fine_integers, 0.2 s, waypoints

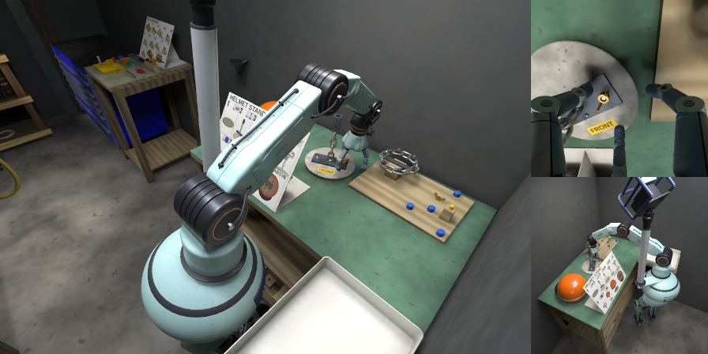R 387 502 46, -7 2 -100, 21 -98 -3, 84, tips 0 -50 146, 43 25 147, -43 25 147. Base. Camera 144 -386 738, -7 75 -66, 100 9 -1
38729,50238,4640,-30938,-3375,1053,8380,0,-5033,14630,4342,2493,14651,-4267,2470,14684,0,0,0

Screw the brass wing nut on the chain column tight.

40036,49182,4646,-30941,-3371,1060,8387,0,-4970,14626,4373,2534,14691,-4286,2494,14686,-7,-4,2
